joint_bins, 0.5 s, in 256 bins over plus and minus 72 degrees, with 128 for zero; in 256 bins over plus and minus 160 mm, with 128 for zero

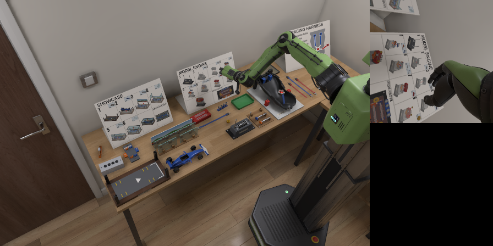R joints -48 84 93 -70 93, 278 -714 255, -28 -66 -70, 68 -65 35, 34, tips 15 23 125, 23 71 125, 7 71 126, -10 40 66. Torso joints 881. Base. Camera 941 523 1447, -19 -61 -77, -95 31 0

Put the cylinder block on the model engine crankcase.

128 128 128 128 128 90 128 128 128 128 128 128 128 128 128 128 128 128 128 180 129 134
